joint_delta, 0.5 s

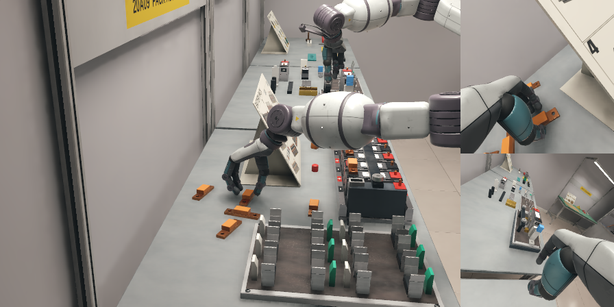R joints 152 49 -122 93 -88 115 -31, 719 -430 226, 0 0 -100, -42 -91 0, 25, tips 21 26 153, 22 89 154, 8 54 93. L joints 121 34 -103 71 74 -46 36, 974 176 18, -1 1 -100, -98 20 1, 37, tips 22 -30 153, 33 -87 154, 9 -89 154. Torso joints 396. Base. Camera 829 1589 660, 13 -93 -35, -99 -14 0

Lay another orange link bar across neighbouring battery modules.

R500500500500500500500499t500500500i499500500m500501500 L490499501497491508504490t500496500i500507500m500507500 B500500500
